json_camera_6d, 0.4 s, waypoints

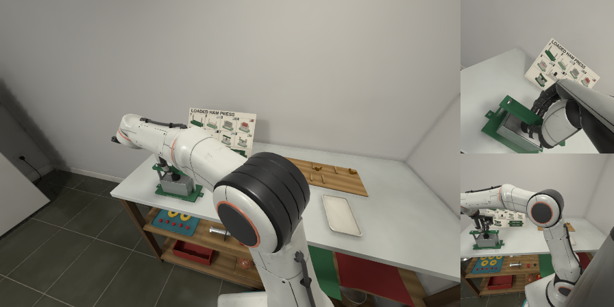R -255 66 719, 0 81 59, 25 -57 78, 25, tips 22 43 176, 33 89 178, 9 90 177, -14 60 80, -31 60 72. Base. Camera 625, 0 -81 -59
{"arm": {"position": [-0.255, 0.066, 0.719], "rotation": [-0.967, -0.152, 0.202, 0.253, -0.569, 0.783], "gripper": 0.025, "thumb": [0.022, 0.043, 0.176], "index": [0.033, 0.089, 0.178], "middle": [0.009, 0.090, 0.177], "ring": [-0.014, 0.060, 0.080], "little": [-0.031, 0.060, 0.072]}, "base": [0.000, 0.000, 0.000]}

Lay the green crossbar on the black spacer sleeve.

{"arm": {"position": [-0.255, 0.066, 0.719], "rotation": [-0.967, -0.153, 0.202, 0.253, -0.568, 0.783], "gripper": 0.028, "thumb": [0.022, 0.041, 0.177], "index": [0.033, 0.092, 0.178], "middle": [0.009, 0.092, 0.178], "ring": [-0.015, 0.061, 0.079], "little": [-0.031, 0.060, 0.072]}, "base": [0.000, 0.000, 0.000]}
